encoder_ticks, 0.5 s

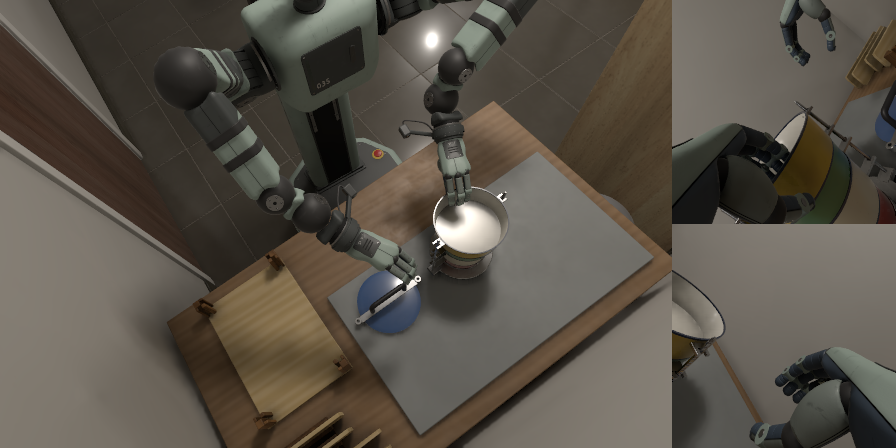R joints 146 15 5 111 -23 13 -35, 582 -119 233, 33 26 -91, 80 44 41, 41, tips 13 13 104, 17 66 105, 3 66 105, -10 67 103. L joints 124 35 52 135 32 54 -31, 493 66 182, 46 -16 -87, -81 32 -49, 32, tips 13 -18 104, 18 -61 105, 3 -62 106, -10 -59 103. Torso joints 661. Base. Camera 802 -250 1031, -41 8 -91, 48 87 -14
3715,2216,2100,3308,1781,2197,1655,41,13,13,104,17,66,105,3,66,105,-10,67,103,3459,2444,2643,3581,2414,2659,1698,32,13,-18,104,18,-61,105,3,-62,106,-10,-59,103,661,0,0,2048

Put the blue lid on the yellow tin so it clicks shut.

3634,2186,2119,3363,1880,2399,1768,42,13,12,104,17,67,105,3,66,105,-10,67,103,3589,2596,2662,3559,2404,2412,1577,40,13,-13,104,18,-65,105,4,-66,105,-10,-66,103,661,0,0,2048
